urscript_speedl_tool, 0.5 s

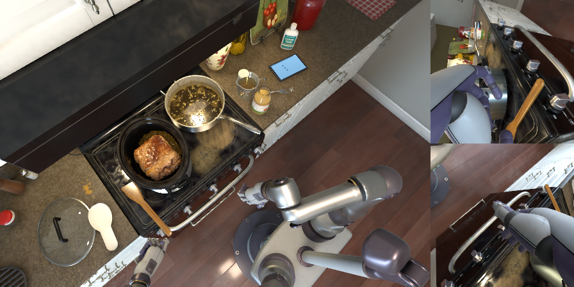R 161 963 207, 14 74 66, -66 57 -49, 0, tips 71 105 88, 27 98 126, 5 102 133, -16 96 127. L -267 1046 -21, -47 76 44, -68 0 -73, 25, tips 17 -19 117, 26 -84 117, 5 -37 98, -11 -31 88. Camera 1173, -1 93 36, 100 1 0

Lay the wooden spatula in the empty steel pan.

speedl(in_tool([-0.036, 0.107, -0.028, 0.09, -0.68, -0.64]), a=5) # right
rq_move(255) # right
set_thumb([0.000, 0.000, 0.000]) # right
set_index([0.000, 0.000, 0.000]) # right
set_middle([0.000, 0.000, 0.000]) # right
set_ring([0.000, 0.000, 0.000]) # right
speedl(in_tool([-0.016, 0.131, -0.163, 0.00, 0.00, 0.00]), a=5) # left
rq_move(195) # left
set_thumb([0.000, 0.000, 0.000]) # left
set_index([0.000, 0.000, 0.000]) # left
set_middle([0.000, 0.000, 0.000]) # left
set_ring([0.000, 0.000, 0.000]) # left
